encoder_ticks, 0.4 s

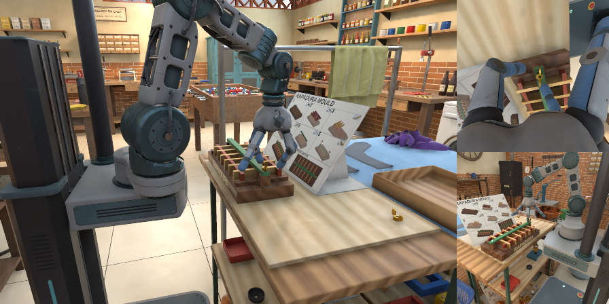R joints 74 -97 9 115 0 56 -100, 415 -30 912, 0 0 -100, -54 84 0, 48, tips 0 -31 157, 124 0 138, 0 36 159, -124 0 138. Torso joints 542. Base. Camera 123 -736 1187, 22 92 -31, 97 -23 -1
2889,949,2155,3356,2046,2680,912,48,0,-31,157,124,0,138,0,36,159,-124,0,138,542,0,0,2048

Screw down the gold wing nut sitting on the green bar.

2890,1062,2183,3278,2050,2732,1036,22,0,-19,156,124,0,138,0,22,156,-123,0,139,542,0,0,2048
